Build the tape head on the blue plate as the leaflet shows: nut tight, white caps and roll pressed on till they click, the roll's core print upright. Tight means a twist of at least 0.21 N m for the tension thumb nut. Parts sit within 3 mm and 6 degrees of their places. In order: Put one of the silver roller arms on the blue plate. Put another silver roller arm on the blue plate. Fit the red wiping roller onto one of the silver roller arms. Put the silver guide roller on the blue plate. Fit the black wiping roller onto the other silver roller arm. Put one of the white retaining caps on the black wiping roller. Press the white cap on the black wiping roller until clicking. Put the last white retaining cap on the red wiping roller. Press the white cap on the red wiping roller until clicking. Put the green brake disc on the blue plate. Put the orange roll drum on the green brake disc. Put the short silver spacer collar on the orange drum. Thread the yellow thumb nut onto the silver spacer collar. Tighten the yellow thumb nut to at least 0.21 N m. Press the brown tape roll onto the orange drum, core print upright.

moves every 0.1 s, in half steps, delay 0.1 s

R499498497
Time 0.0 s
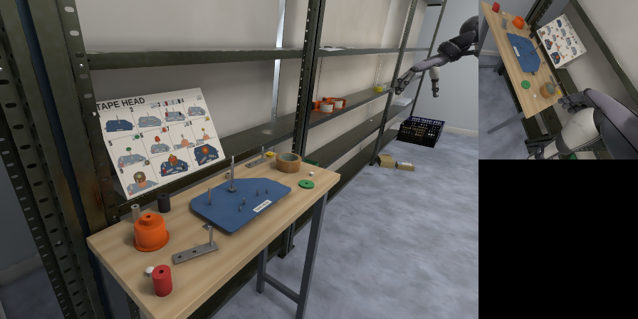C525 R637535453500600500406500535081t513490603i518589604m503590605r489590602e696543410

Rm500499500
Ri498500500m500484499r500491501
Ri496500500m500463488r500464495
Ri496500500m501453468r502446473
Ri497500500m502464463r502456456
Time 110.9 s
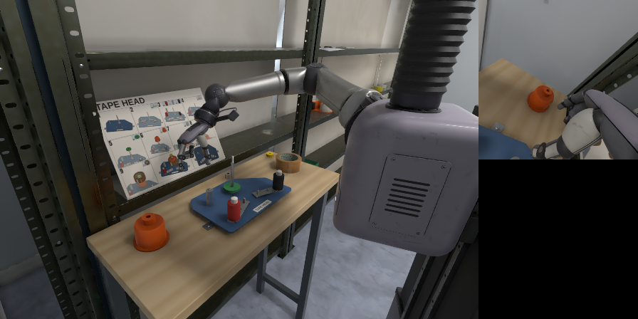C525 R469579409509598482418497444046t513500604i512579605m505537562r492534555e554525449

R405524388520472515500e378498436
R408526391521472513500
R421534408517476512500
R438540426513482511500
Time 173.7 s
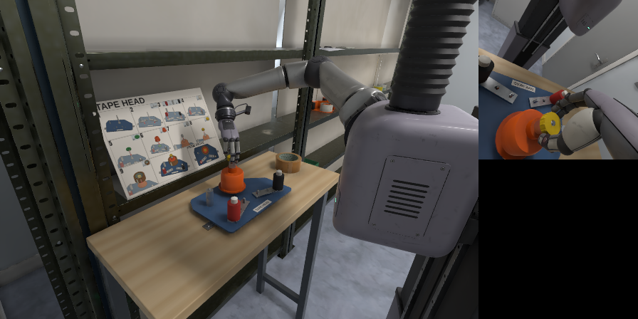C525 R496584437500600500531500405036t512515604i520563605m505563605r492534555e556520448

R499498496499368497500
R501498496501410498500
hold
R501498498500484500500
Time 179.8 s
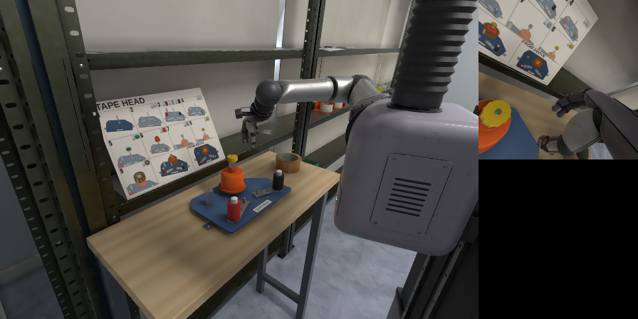C525 R510577451499600499465501594041t512512604i520565605m505566606r491535552e592538451

R576528570503426499500e596658408
R586530577504420499500r500499501e585624404
R588530578504418501500e567588413
R586530577504416501500e548556434
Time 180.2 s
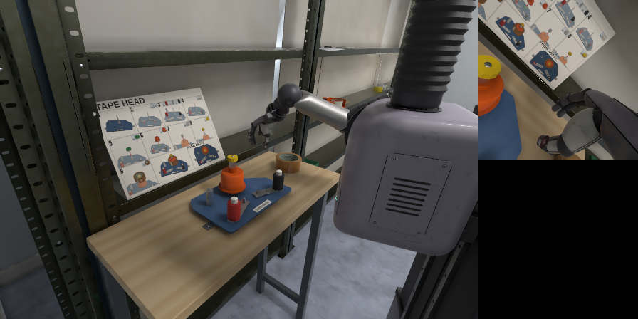C525 R520582461499600499431500572041t512513604i520566605m505566606r492534555e607566438

R582530576504414501500e529530457
R580530575503414503500e513512481
R580530575503414503500e501496503
R578528575503414503500e489484520
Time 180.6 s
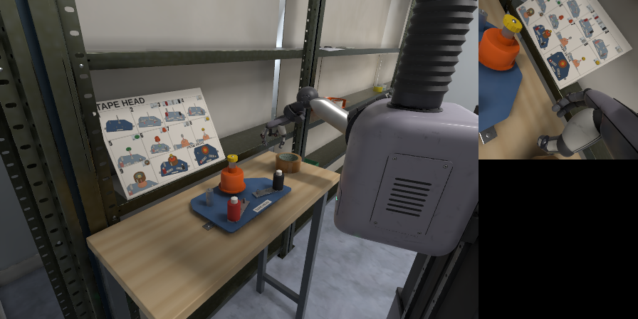C525 R534587473499600499406499533041t512513604i520566605m505566606r492533555e613573430

R575526572504418501500e480472533
R567524565502426501500e474466540
R556524553502438501500
R540526537502456501500
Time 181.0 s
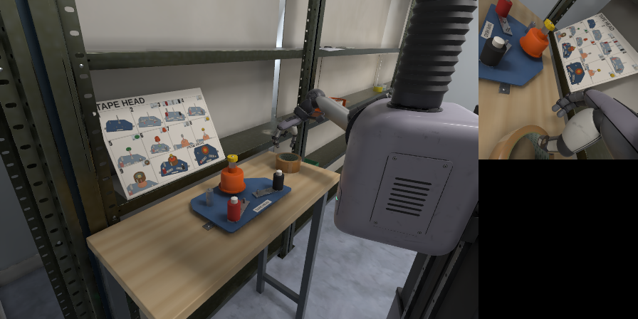C525 R547591485498600499401498489041t512513604i520566605m505566606r492533555e611570434

R525526521502472501500
R512520508
R503510503
hold
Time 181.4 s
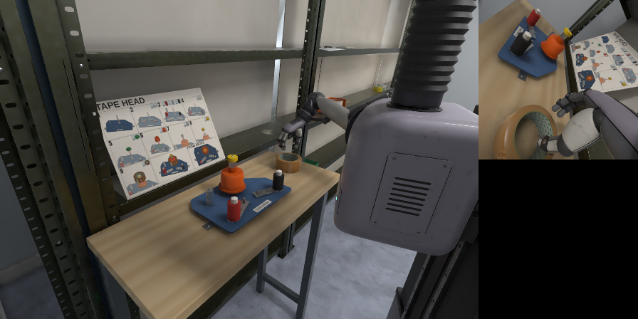C525 R552596490497600499405497469041t512513604i520566605m505566606r492533555e608567437

hold
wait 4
R496500499
hold
hold
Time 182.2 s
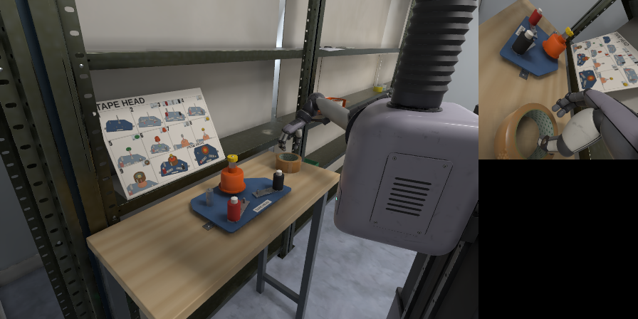C525 R552596490498600499405497468041t512513604i520566605m505566606r492533555e608567437

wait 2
Rt500498500i500504500
Rt500487501i500516498m500509499r500500506
Rt500472497i499527495m500521497r498510527
Rt499465490i498534489m499536490r497544541
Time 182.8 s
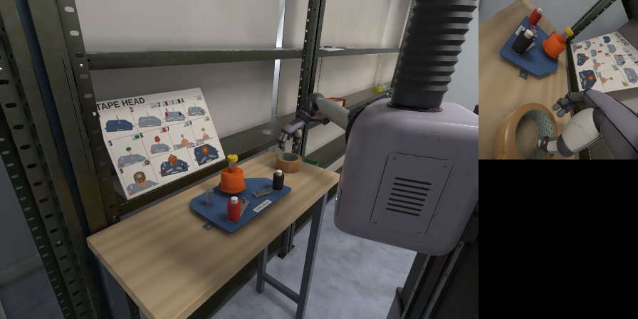C525 R552596491498600499405497468047t512509605i520571605m505568606r492533556e608567437

Rt500470485i498529486m498533488r497569528
Rt500481487i499518489r499566506
Rt501491492m499512493r501535494
Rr501514493
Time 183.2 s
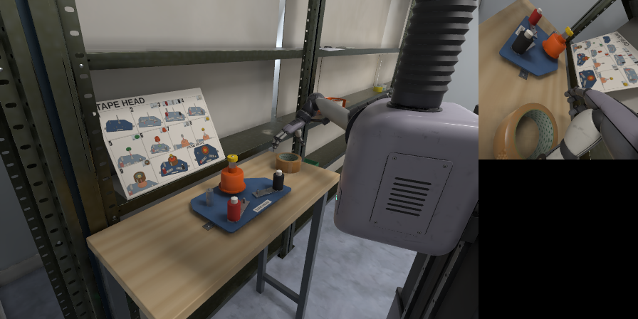C525 R552596491498600499405497468081t512472593i518607592m504605595r488595596e608567437

Rm500501499r501505498
R501510498t500501501i499499501m500498501r500503499
R503526499501500498500t500507504i499496502m500496502
R503542499t500502501i500499501m500499500
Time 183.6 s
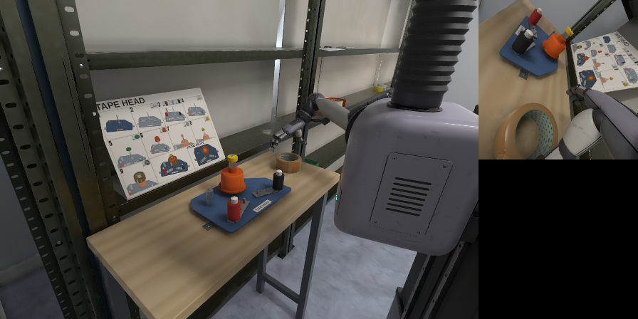C525 R552597491497600499405497468081t513469590i518609590m503609592r490609590e608567437

R500552500t500508505i500495503m500497501
R500552500t500500501i500501500m500500501e495516496
R498546499t500507505i500497502m500497502
R499532497t500496498i500502500m500501500
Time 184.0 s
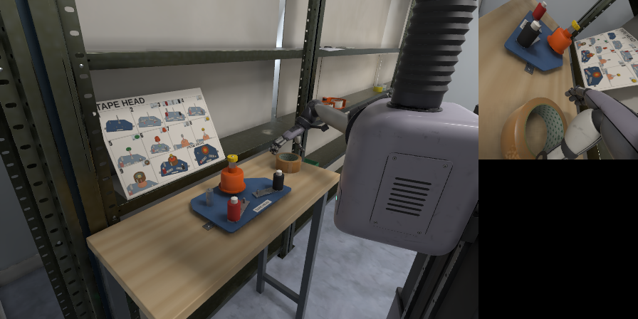C525 R552604491498600499405498468081t513475594i518606593m503607593r489609590e608568436

Rt500496497i500501500
Rm500502499
hold
hold
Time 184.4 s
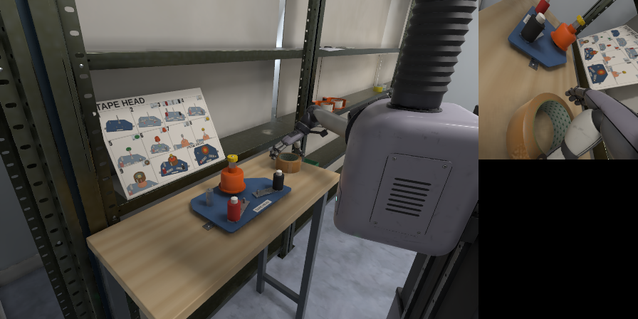C525 R552608491498600499405498468081t513472592i518607592m503607593r489609590e608570436

R498500499t500503503i500494504m500495504r500494504
Rt500504504
Ri500494504m500495504r500494504
Rt500503502i500496504m500495504r500495504
Ri500496503m500495504r500496503
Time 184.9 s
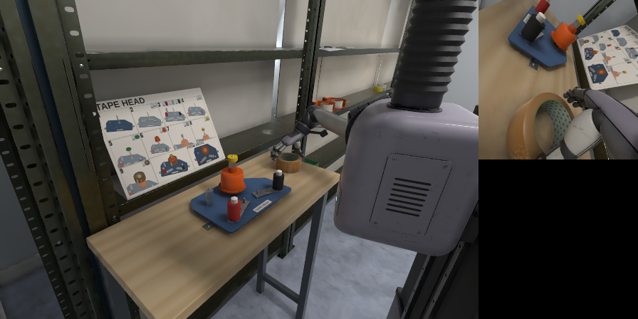C525 R552609491498600499405498468081t513475595i518602596m503603597r489603594e608570436

Rt500502501i500495503m500495503r500495503
Rt500503502i500492504m500494503r500495503
Rt500504502i500494503m500494503r500495503
Rt500504503i500496503m500495503r500496503
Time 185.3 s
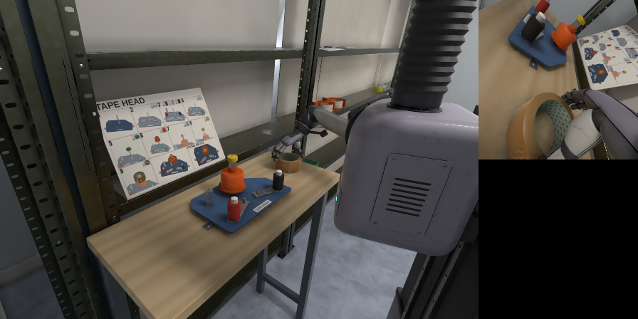C525 R552609491498600499405498468081t513478597i517596600m504597601r489597598e608570436

Rt499500500i500501499m500495502r500495503
Rt500504502i500497501m500499500r500495502
Rt500513505i500490503m500497500
Rt501523507i500486504m500495501r500498501
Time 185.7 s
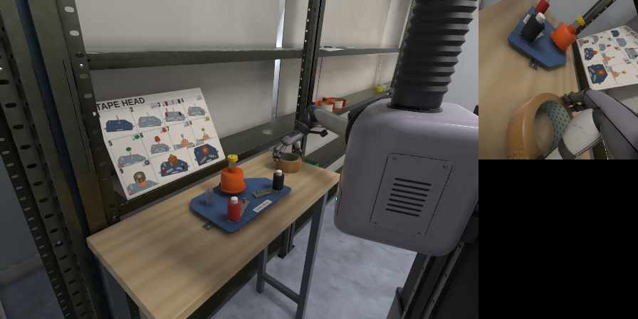C525 R552608491498600499405498468081t513479598i517595602m503593603r489592601e608570436

R501502498t500524507i500485504m500493501
Rt500525506i499482505m500490502r500497501
Rt500527506r500495501
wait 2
R501484498
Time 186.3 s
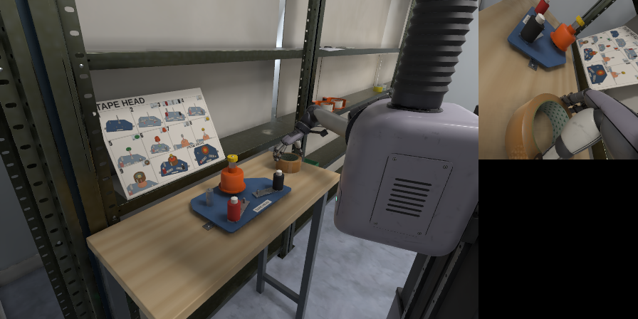C525 R552608491498600499405498468081t513482600i517593602m503592604r489590602e608570436

R497464497
R487434487
R475414475500502500500t498526505r501495501e503488503
R454402455500504500500e504492501
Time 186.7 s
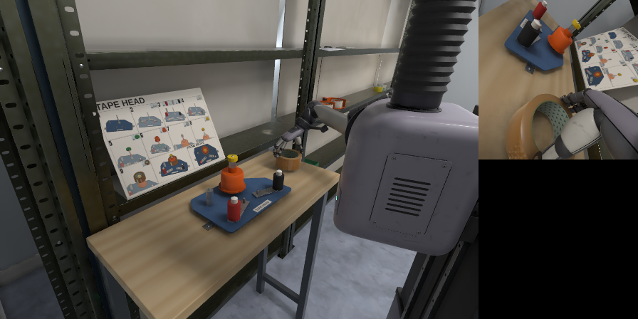C525 R551602490498600499405498469081t514482600i518593603m503592604r489590602e608568436

R436404438500508500500e502496501
R421412423500510500500t497525505r501494501e499496502
R413424414500512500500e496494505
R406432409500512500500e492490510
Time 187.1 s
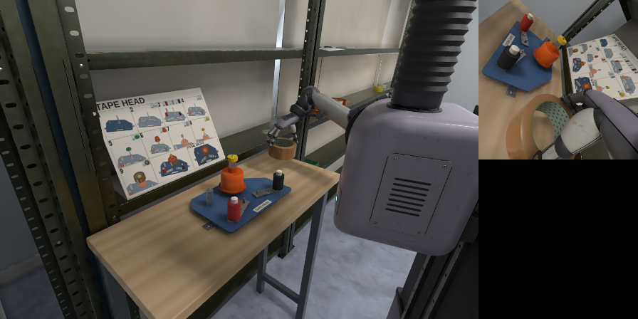C525 R542588481499600500404498473081t514482600i518593603m503592604r489590602e609567437

R403440406500512500500t496525504m501490501e489484515
R401442406500512500500e484476522
R402444404499512502500
R402446404499512502500
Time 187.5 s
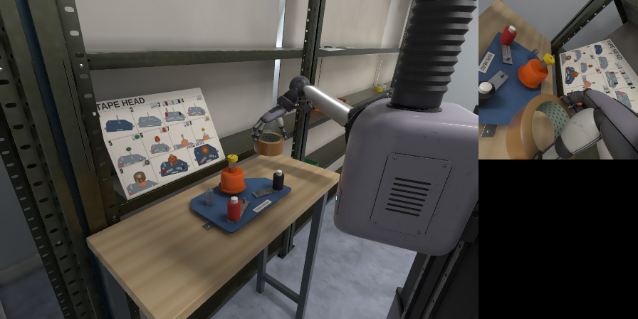C525 R526578466499600500402499479081t514482600i518593603m503593604r489590602e607565439

R402448404499514502500t496523504r502493502
R400456403499514502500
R400468403500514500500
R403494406499512502500
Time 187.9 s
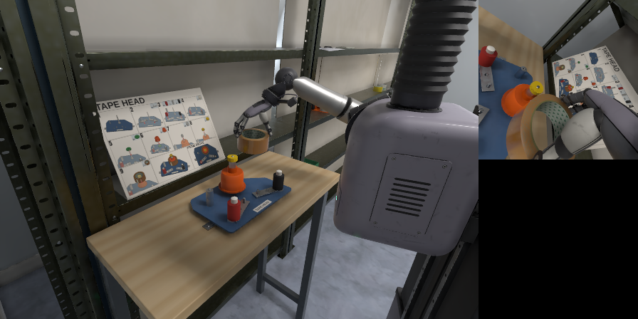C525 R511570451499600500401499487081t513483600i518593603m503593604r490590602e602556445

R411524413499510502500
R433554435499508502500
R459570459
R482568479
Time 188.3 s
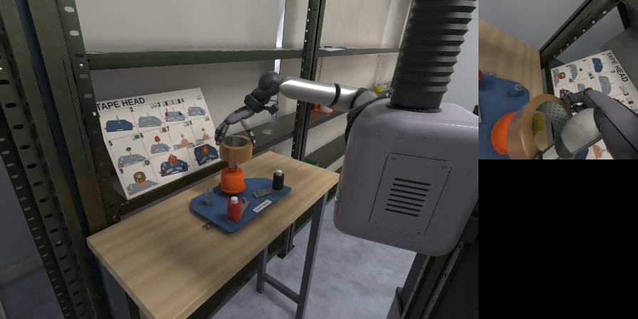C525 R497574438499600500400499492081t513482600i518593603m503593604r490590602e595542450

R494554492t495522504m501490501
R499532497
hold
hold
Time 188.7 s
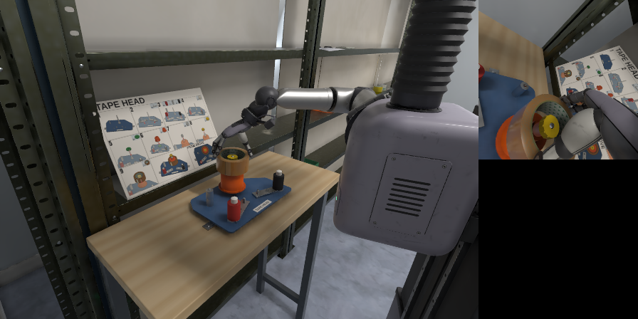C525 R496583437498600500400498493081t512482600i518593603m504593604r490590602e593542450

hold
Rt498521504r501492502
hold
R499498497498500499500
R497500497494500498500
R497502497491500497500
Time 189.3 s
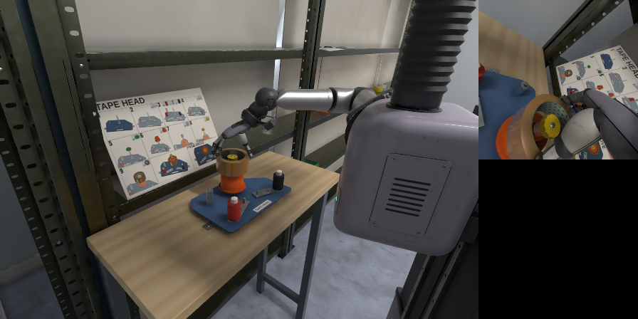C525 R496583437498600500400498493081t512482600i518593603m504593604r489590602e594542450

R496504499488500498500
R499504497488500498500
R499506497
R501508498t498520504i498482504
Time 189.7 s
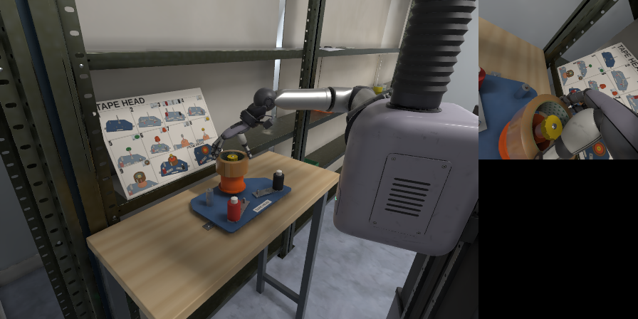C525 R496584437499600493400499493081t512482600i518593603m504593604r489590602e593541450

R501510498
R501512498
R499512497
R499512497
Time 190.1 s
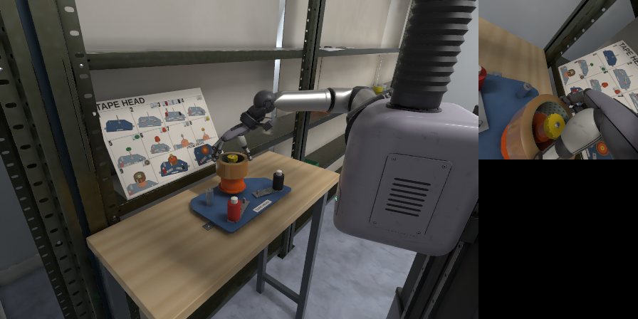C525 R496586437500600492400499493081t513482600i518593603m504593604r489590602e593541450

R499512497
hold
R501504498
hold
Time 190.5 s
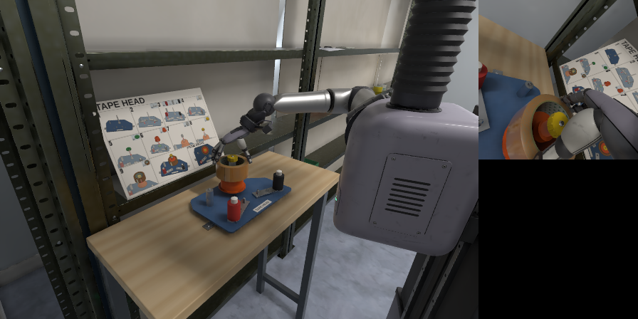C525 R496588437500600492400499493081t513482600i518593603m504593604r489590602e593541450

hold
Rt498519504i498482504m501490502r501491502
hold
R499498497
hold
R499500497
R501514498
R501530496
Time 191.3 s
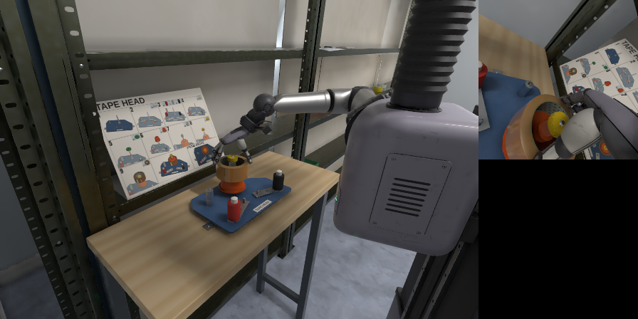C525 R496588437500600492400499493081t513482600i518592603m504592604r489589602e593541450

R501540496
R499540496
R499532497
R501524498
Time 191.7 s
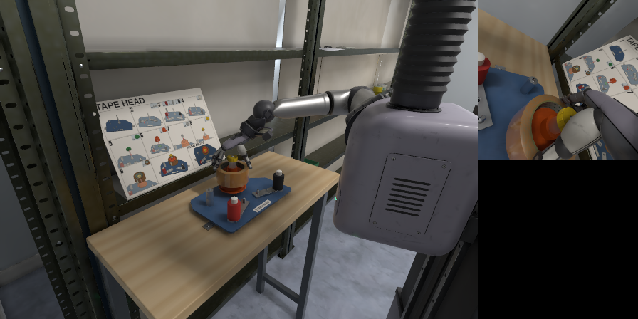C525 R496594437500600492400499493081t513482600i518592603m504592604r489589602e592541450

R501514498
hold
hold
hold
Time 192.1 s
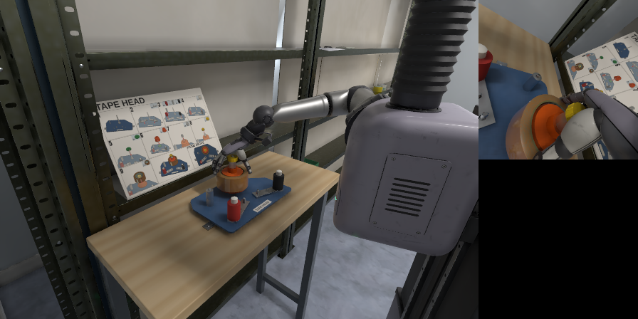C525 R496597437500600492400499493081t513482600i518592603m504592604r489589602e592541451

hold
hold
hold
R501498496
hold
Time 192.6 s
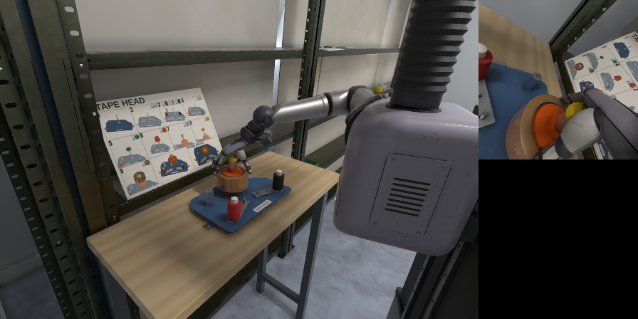C525 R496597437500600492400499493081t513482600i518592603m504592604r489589602e592541451

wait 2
R501500496t497525504i498479504m501488501r502490502
R501506496t497526504i498478504r502489502
R501512496i498477504
R501516496t497527504
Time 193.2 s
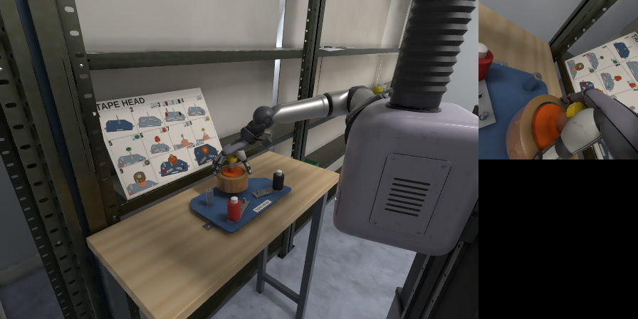C525 R496598437499600492400499493081t513482600i518592603m503592604r489589602e592541451

R501520496
R499524496
R499526496
R499528496499500497500t496526505r502488503
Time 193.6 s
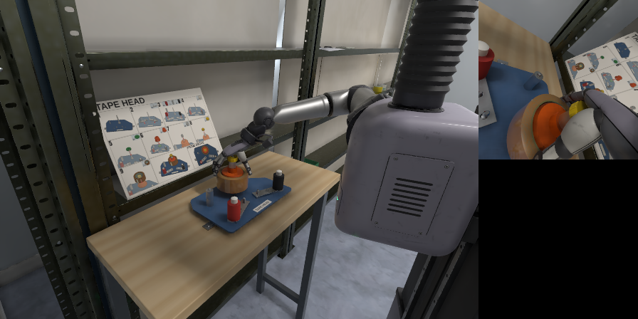C525 R496598437499600493400498493081t513482600i517592603m503593604r489590602e591540451

R499528496t501536505i500479505m500487502r501494501
R501530496
R501530496
R499532496
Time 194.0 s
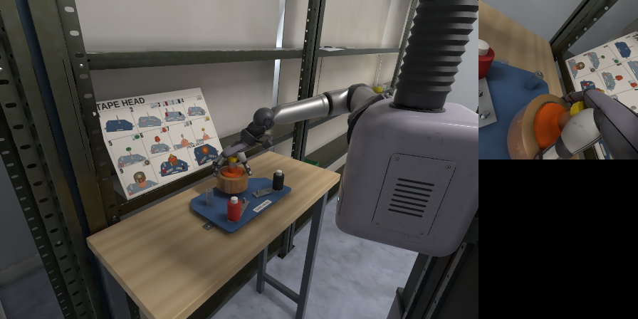C525 R496599437499600493400499493081t512482600i517593602m503593604r489590602e591540451

hold
hold
hold
R496502499t500528506i500484505m501490502r500494502
R499502496t500509503i500495502m500497501r500498501
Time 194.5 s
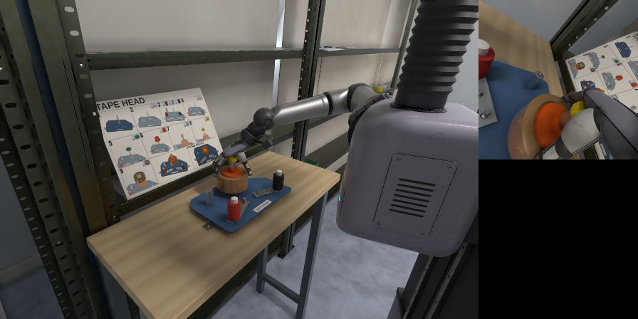C525 R496599436499600493400499493081t513482600i517593602m502593604r489590601e590539451

Rt500499500i500500499m500501500r500501500
R500500494t500498499i500502499m500502499r500502499
R500484494t500496498i500503498m500503498r500504498
R499460496t500495497i500504498m500504497r501504498
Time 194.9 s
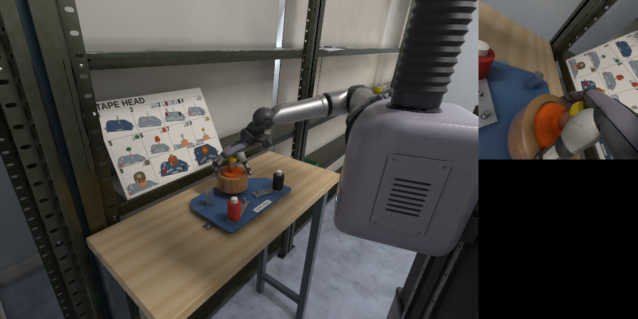C525 R496599436500600493400500493081t512481600i517595601m502595603r488592601e591540451

R499428497t501492494i500510493m501511492r501510494
R501400498t500491492i500512491m501512491r501513491
R501380498t498494494i500509493r500510493
R504366495t498498497r500507494
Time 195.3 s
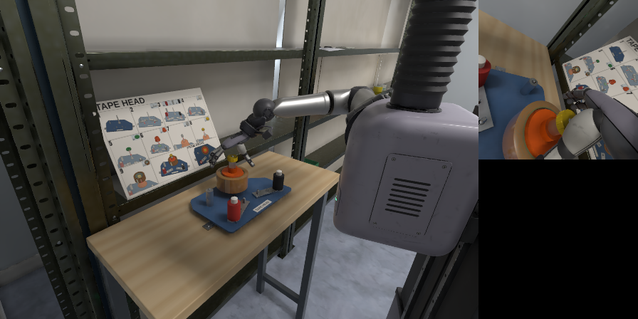C525 R496590436500600493400499493081t513473594i517604596m503604596r489602595e593541450

R516366482
R534376467t501500500
R549400453
R555424449
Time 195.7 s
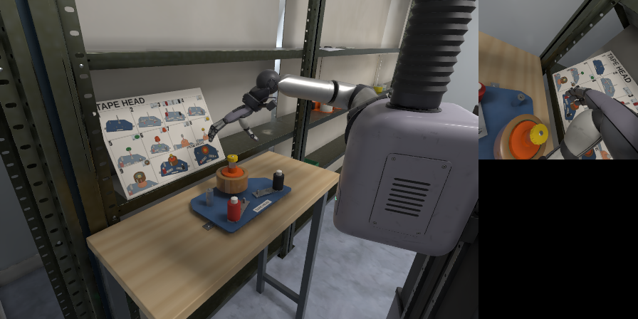C525 R498569434500600493400499493081t511471591i517608592m503608593r489608590e593540450

R549448455t501500500
R537464466
R520480479
R508490488
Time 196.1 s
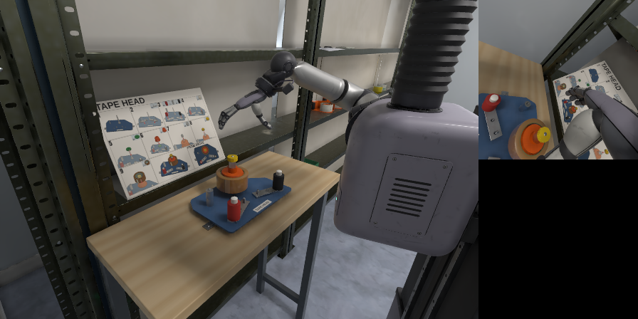C525 R506558427500600493400499493081t513470591i517608592m503609593r489609589e596544449

hold
hold
hold
hold
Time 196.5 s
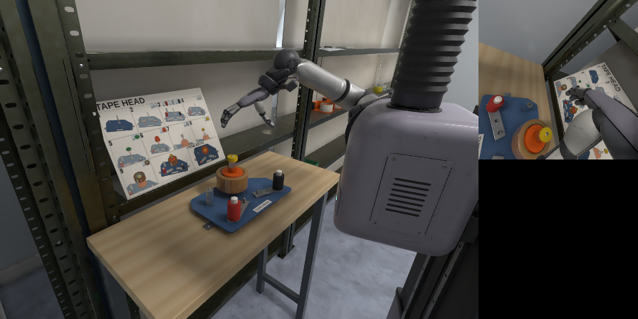C525 R507557426500600492400499493081t513470591i517608592m503609593r489609589e596544449

hold
hold
hold
hold
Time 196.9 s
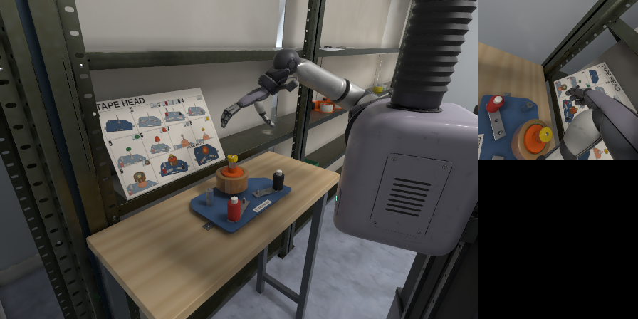C525 R507557426500600492400499493081t513470591i517608592m503609593r489609589e596544449

hold
hold
hold
hold
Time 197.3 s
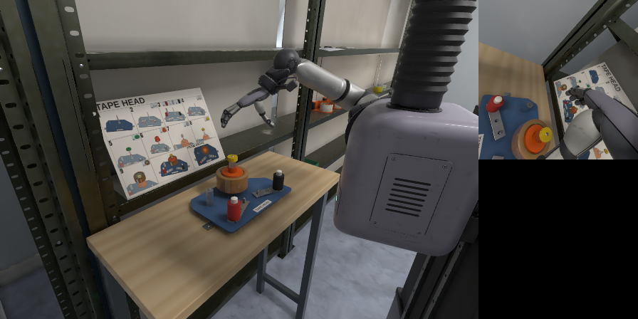C525 R507557426500600492400499493081t513470591i517608592m503609593r489609589e596544449

done
